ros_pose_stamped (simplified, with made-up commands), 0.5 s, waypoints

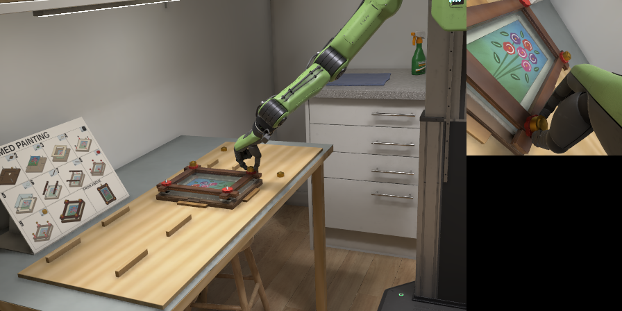R 327 -601 78, -31 -1 -95, 2 -100 0, 9, tips 14 29 124, 15 63 125, 7 44 64, -10 42 57. Base. Camera 1850 88 648, -86 -42 -30, -42 91 -7
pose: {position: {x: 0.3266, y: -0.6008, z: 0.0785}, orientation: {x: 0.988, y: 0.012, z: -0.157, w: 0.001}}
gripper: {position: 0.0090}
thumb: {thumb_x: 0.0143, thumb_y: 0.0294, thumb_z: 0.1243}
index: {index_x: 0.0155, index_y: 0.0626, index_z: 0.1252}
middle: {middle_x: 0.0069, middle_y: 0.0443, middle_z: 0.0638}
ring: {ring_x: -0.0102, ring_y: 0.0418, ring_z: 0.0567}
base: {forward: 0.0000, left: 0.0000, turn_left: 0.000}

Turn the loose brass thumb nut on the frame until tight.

pose: {position: {x: 0.3256, y: -0.6005, z: 0.0790}, orientation: {x: 0.930, y: -0.351, z: -0.101, w: -0.038}}
gripper: {position: 0.0000}
thumb: {thumb_x: 0.0169, thumb_y: 0.0463, thumb_z: 0.1193}
index: {index_x: 0.0181, index_y: 0.0459, index_z: 0.1195}
middle: {middle_x: 0.0069, middle_y: 0.0448, middle_z: 0.0624}
ring: {ring_x: -0.0103, ring_y: 0.0432, ring_z: 0.0555}
